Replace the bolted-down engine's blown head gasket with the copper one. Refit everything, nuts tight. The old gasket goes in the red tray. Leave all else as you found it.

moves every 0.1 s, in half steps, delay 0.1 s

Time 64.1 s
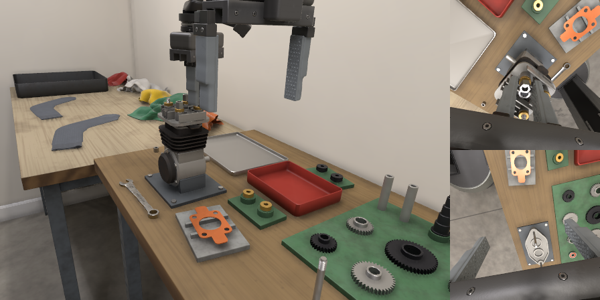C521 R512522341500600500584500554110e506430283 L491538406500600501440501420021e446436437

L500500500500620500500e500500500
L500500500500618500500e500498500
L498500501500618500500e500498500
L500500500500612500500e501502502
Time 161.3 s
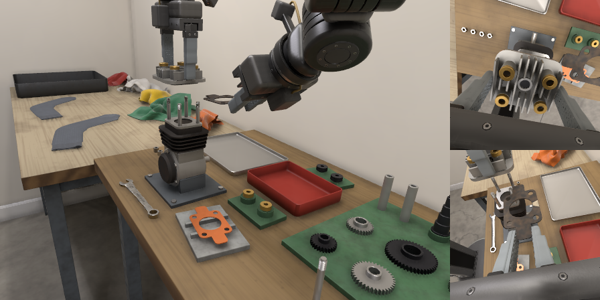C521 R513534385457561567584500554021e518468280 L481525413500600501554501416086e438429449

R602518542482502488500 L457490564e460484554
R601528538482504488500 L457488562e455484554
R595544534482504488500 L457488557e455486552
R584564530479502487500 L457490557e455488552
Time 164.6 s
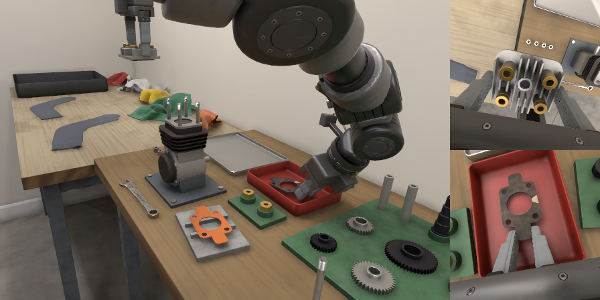C521 R547583397470582549586500551021e516493329 L452519454500600501554501416086e404423484

hold
hold
hold
hold
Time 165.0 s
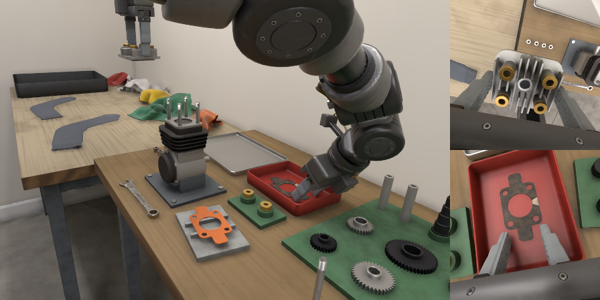C521 R548583397470582549586500551044e516494329 L452519454500600501554501416086e404423484

R497482499
R497454499
R502432499497510499500
R502428499495526498500
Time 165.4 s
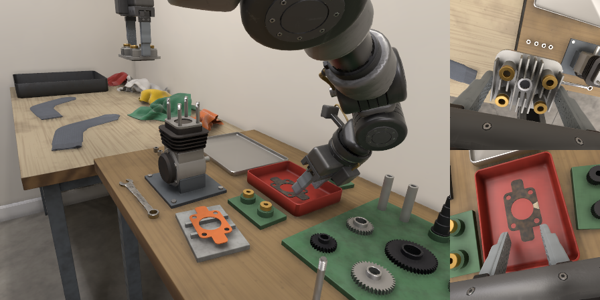C521 R548577397471582549586500550044e518490327 L452519454500600501554501416086e404423484

R499432498492546497500
R497440493488568497500
R489450485486580497500
R478458479485586500500
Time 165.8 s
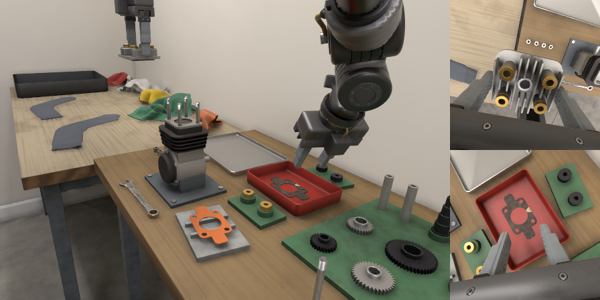C521 R547563396493586550599500513044e521477314 L452519454500600501554501416086e404423484

R468470475484586503500e499466483
R462480472484586504500e498468510
R457490470486586508500e496474528
R454498467487586510500
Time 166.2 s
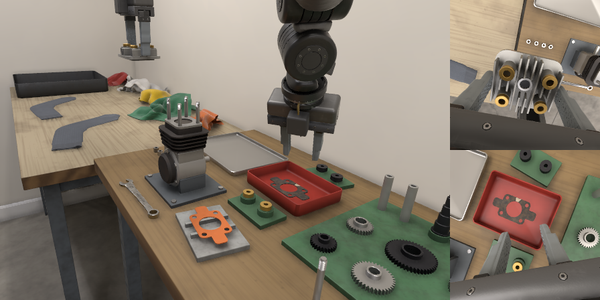C521 R541557390520591536588500452044e521470308 L452519454500600501554501416086e404423484

R452502464488588512500
R450504465488588514500
R447502466492588516500
R445504467494588518500e489480550
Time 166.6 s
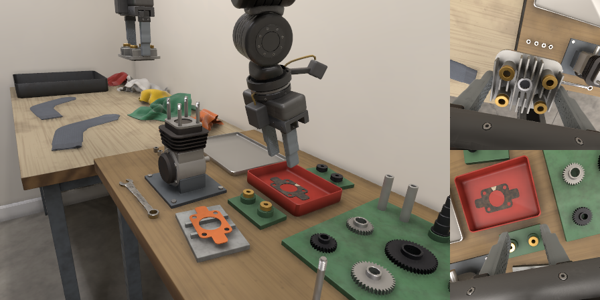C521 R531557383527595514542501409044e520467317 L452519454500600501554501416086e404423484

R443504468496588517500e485460547
R442502466497588519500e488466533
R441502468501588519500e492474516
R444502469503586518500e497486499
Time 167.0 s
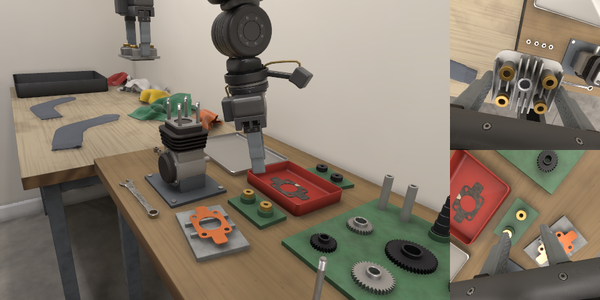C521 R519557376518598497479501402044e517462325 L452519454500600501554501416086e404423483

R444504471507586517500
R445510473508588514500
R446518475510586513500
R451528477511580511500
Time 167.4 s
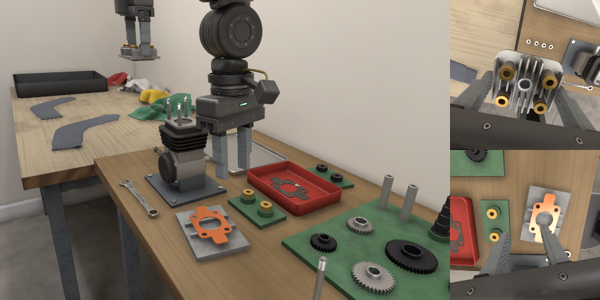C521 R507559370505600495425501434044e518462322 L452519454500600501554501416086e404423484

R463538483509560507500
R476548489505528502500e503540492
R487544495e503528501
R493522499
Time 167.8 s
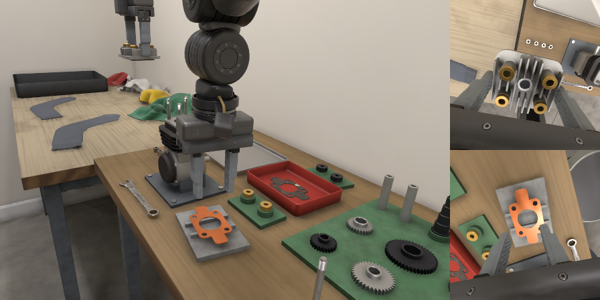C521 R500568367500600500407500463044e520471316 L452519454500600501554501416086e403423483

R498504501500500500500
hold
hold
R499520498500498500532
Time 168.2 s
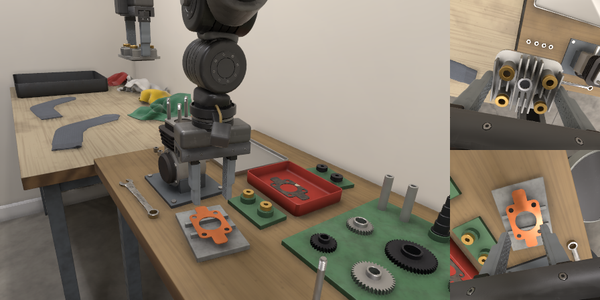C521 R500569367500600500407500463044e520473317 L452519454500600501554501416086e404423484

R498542496
R497552497500498500500
R499548498
R499538498
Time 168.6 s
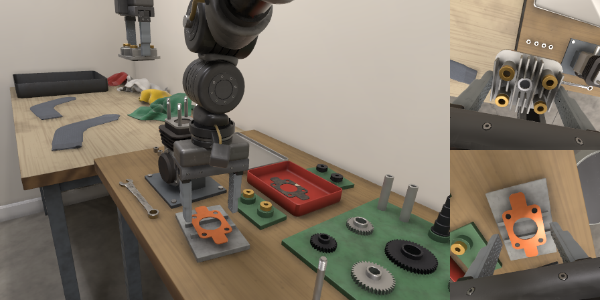C521 R500577366500600500408500462076e520478317 L452519454500600501554501416086e404423484

R499526498
hold
R500502500
hold
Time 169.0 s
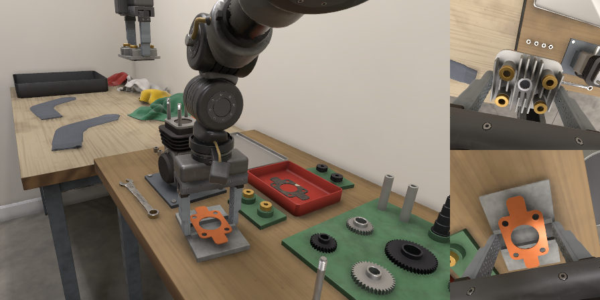C521 R500582366500600500408500462076e520483318 L452519454500600501554501416086e404423484

hold
R498500501500498500460
R498500501500498500460
R500500500500500500460
R499500498500500500460
R499500498500500500490
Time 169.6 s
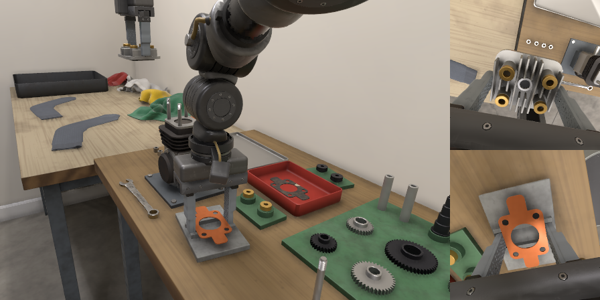C521 R500582367500600500408500461057e520483318 L452519454500600501554501416086e404423484

R499500498500500500490
R500490500500500500490
R500476500
R500452500e502460495
R500426500e501440493
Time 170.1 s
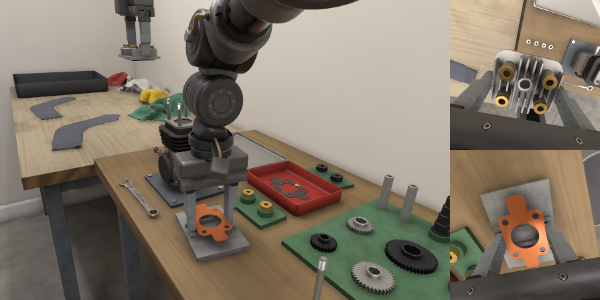C521 R500580366500600500408500461057e520481318 L452519454500600501554501416086e404423484

R498408501e499430492
R498398501e495424489
R497396503e492410490
R496394506499498503500e483398496
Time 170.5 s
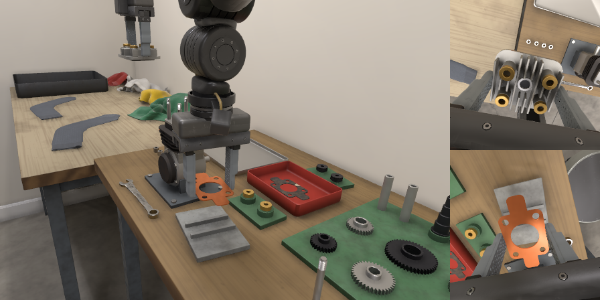C521 R499562367501600500408501461057e520467316 L452519454500600501554501416086e404423483

R495396513499494503500e478404500
R493398520500492500500
R488402533500492500500
R482412549500492500500e462420538
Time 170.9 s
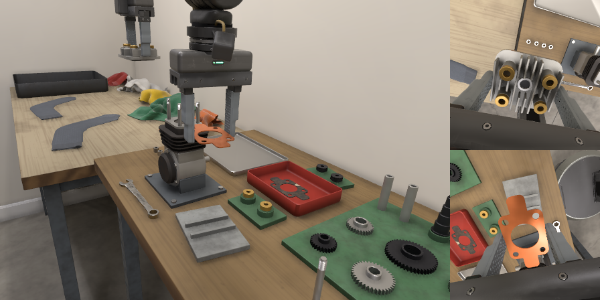C521 R499540369500600500409500458057e516448315 L452519454500600501554501416086e404423484

R476430567500492500500e457426557
R469450585500490500500e460452575
R464470595500490500500e465480586
R465484597500492500500e463492592
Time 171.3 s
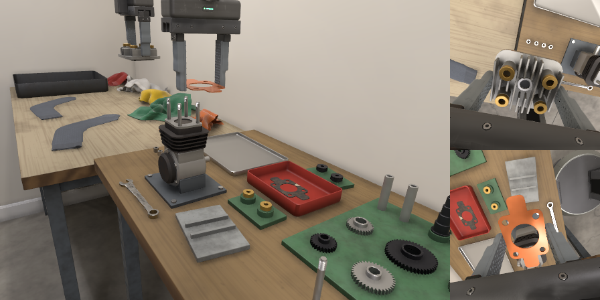C521 R493524383500600500412500452057e508434326 L452519454500600501554501416086e404423484

R466492599500492500500
R465498597502492499500
R471514575502494499500
R485536541
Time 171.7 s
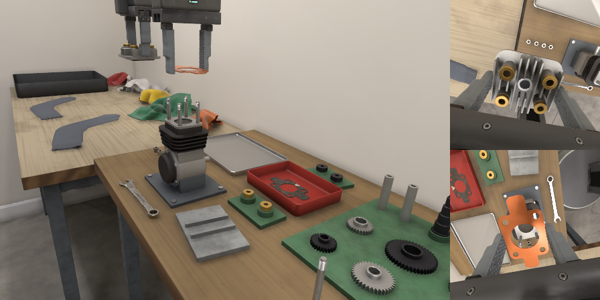C521 R486522403500600499415500447057e499433346 L452519454500600501554501416086e404423483

R497538512
R502522499
hold
hold
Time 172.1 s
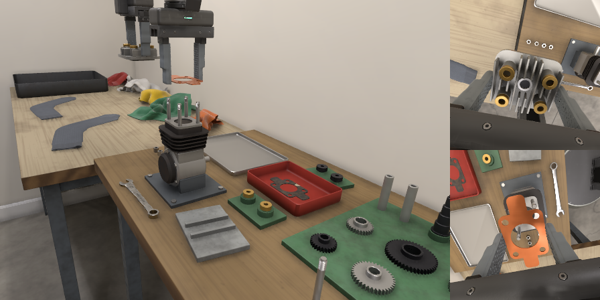C521 R484529409500600500416500446057e498438352 L452519454500600501554501416086e404423484

hold
hold
R499512498
R499524498
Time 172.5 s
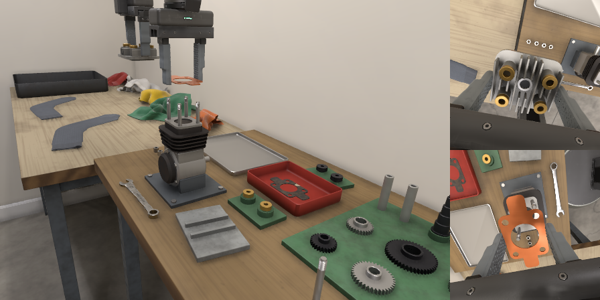C521 R484528409500600500416500446057e498438352 L452519454500600501554501416086e404423484

R499530498
R497530499
R497528499
R497524499e502512506
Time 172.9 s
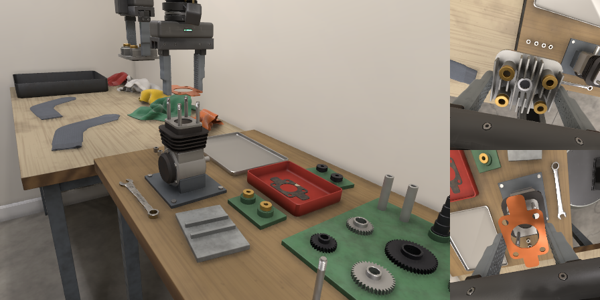C521 R484534409500600500416500446057e499442353 L452519454500600501554501416086e404423484

R499520498e502508504
R499516498e502508504
R500508500
hold
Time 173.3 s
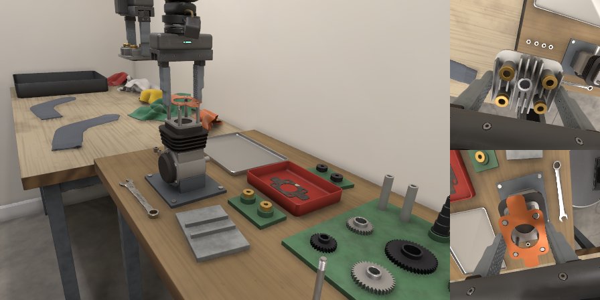C521 R483539409500600500416500446057e500445354 L452519454500600501554501416086e404423484

hold
R499500498
R499502498
R499512498
R500524500
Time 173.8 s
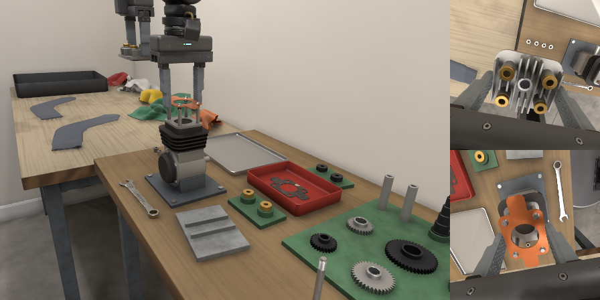C521 R483540409500600500416500446057e500445354 L452519454500600501554501416086e404423484

R500530500
R500530500
R497524499
R497518499
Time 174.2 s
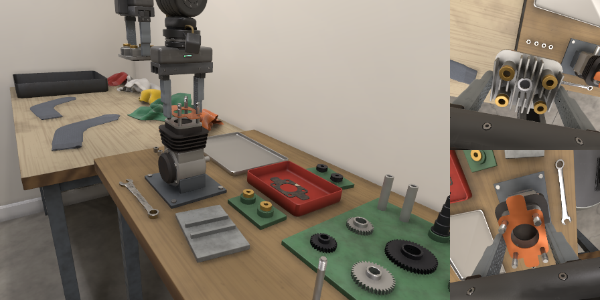C521 R484545409500600500416500446057e501449356 L452519454500600501554501416086e404423484

R499510498
hold
hold
R500500500500500500519
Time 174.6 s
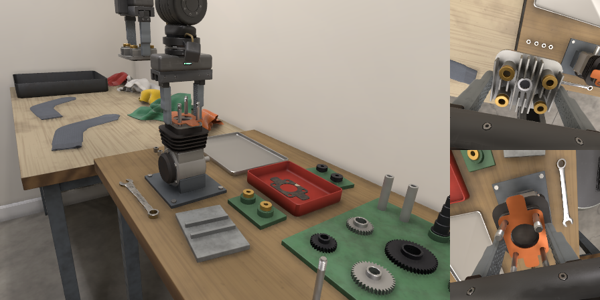C521 R483548409500600500416500446057e501451356 L452519454500600501554501416086e404423484

hold
hold
hold
R499494498
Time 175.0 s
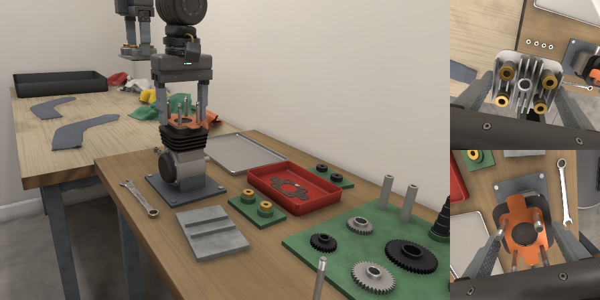C521 R484548409500600500416500446076e501451356 L452519454500600501554501416086e404423484

R499472498
R499444498
R500418496e488440481
R503408488e488432471
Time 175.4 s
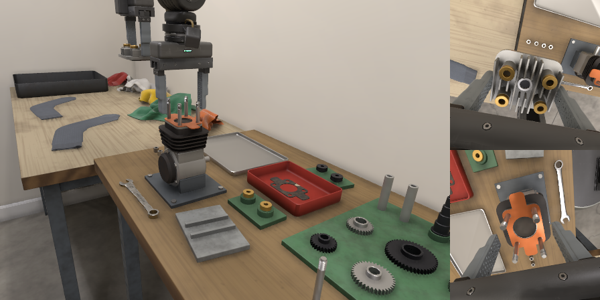C521 R484540409500600500416500446076e501447355 L452519454500600501554501416086e404423484

R515426459e506446448
R530452427e524464423 L503498497
R539474408e534478410 L515500479
R543488401e534488405 L527504460
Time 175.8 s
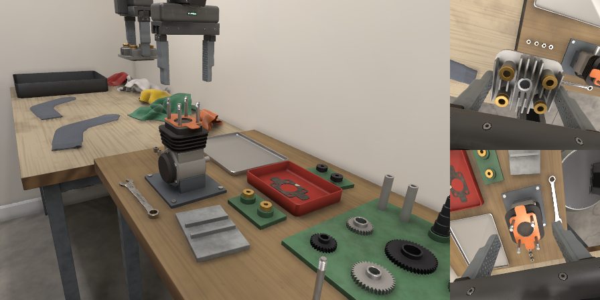C521 R488526398500600500416500446076e502436344 L452520454500600500554500416086e404423483

R542494400e530492402 L537504448
R540494400e525494400 L540506440
R539492403e519496401 L541506437
R539492403e514498399 L542506439
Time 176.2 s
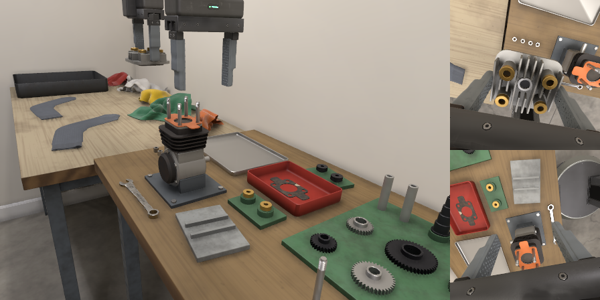C521 R497524377500600500416500446076e508434323 L460521442499600501554501416086e413423477

R541492402e507500399 L542506439
R541492402e502502397 L543506438
R541492402e498506399 L543506436
R538494406e494508403 L541506437
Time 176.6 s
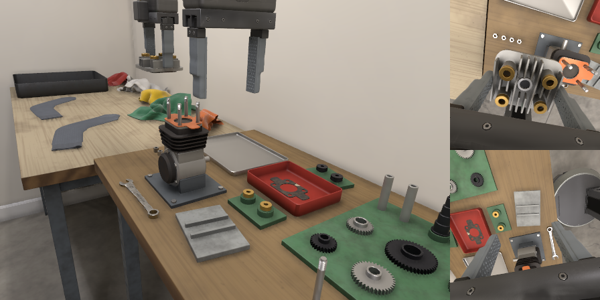C521 R506523357500600500416500446076e511434301 L469523429500600501554501416086e425425466

R530494422 L542506439
R523496442 L542508439
R513496469 L541510442
L537516448
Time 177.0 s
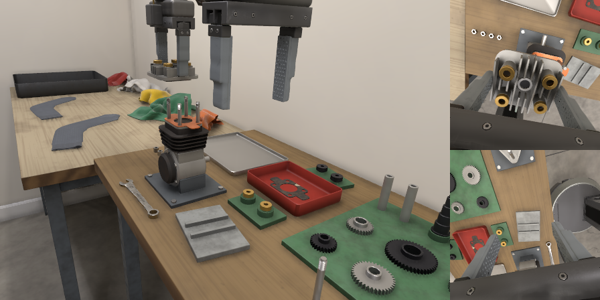C521 R512522341500600500416500446076e509436283 L478525416500600501554501416086e434428455

L525524461
L515530479
L505520491
L501506497
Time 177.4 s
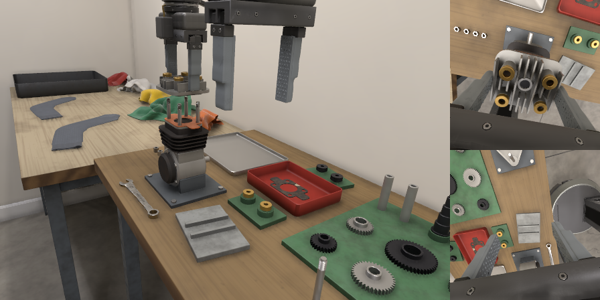C521 R513522341500600500416500446076e509436282 L484530409499600501554501416086e441433447

hold
hold
hold
hold
L498506501e500500500
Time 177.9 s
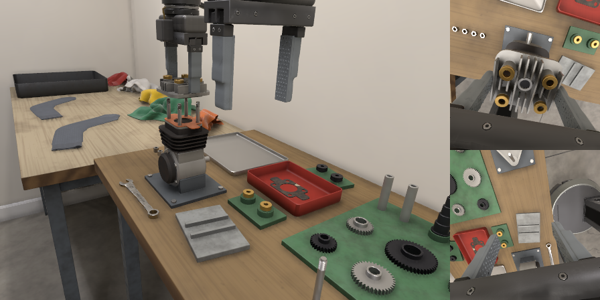C521 R512522341500600500416500446076e509436282 L484531409500600501554501416086e442433446

L498514501497500499500e503506501
L498518501
L498514501
L500508500
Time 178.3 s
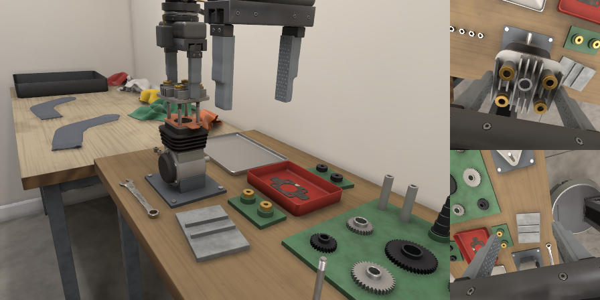C521 R512522341500600500416500446076e509436282 L484534409500600500554500416086e442435447

hold
hold
hold
hold
L498508501
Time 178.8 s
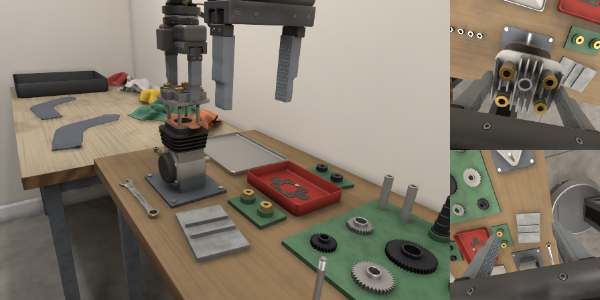C521 R512522341500600500416500446076e509436282 L484535409500600499554499416086e442436447

L497518499
L499524498
L500522500
L500522500
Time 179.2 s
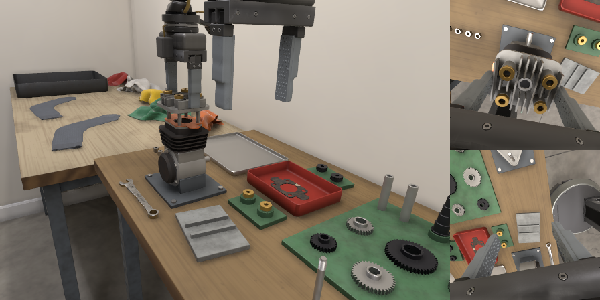C521 R512522341500600500416500446076e509436282 L484539409500600500554499416086e444438447

L498520501
L498520501
L500516500
L500508500
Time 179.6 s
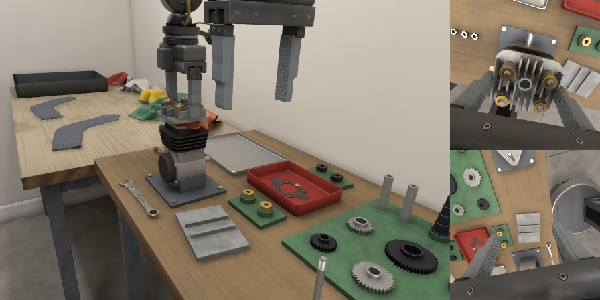C521 R512522341500600500416500446076e509436282 L484544409500600499554499416086e445441448

hold
hold
L497500499500500500516
hold
hold
